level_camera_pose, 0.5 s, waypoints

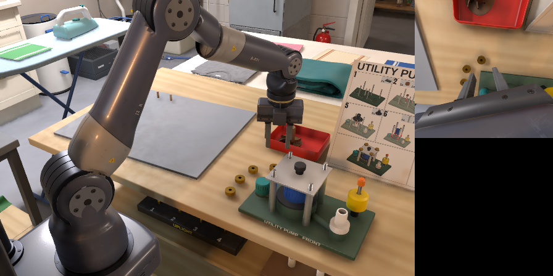R 166 551 850, 0 100 -1, 98 0 -18, 40. Base. Camera 651, -2 53 85, 100 4 0
R541638463500600499598500482040 B500500500

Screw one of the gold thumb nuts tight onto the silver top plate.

R541658465500600500600500490040
